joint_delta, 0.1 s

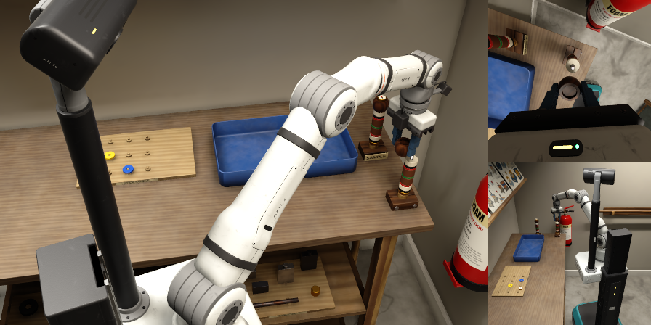R joints -25 43 68 1 69 -166, 659 277 213, -1 1 -100, 19 -98 -1, 43. Torso joints 551. Base. Camera -71 -582 1138, 25 69 -68, 93 -36 -2

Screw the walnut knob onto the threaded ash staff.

R508507485496505494490 B500500500
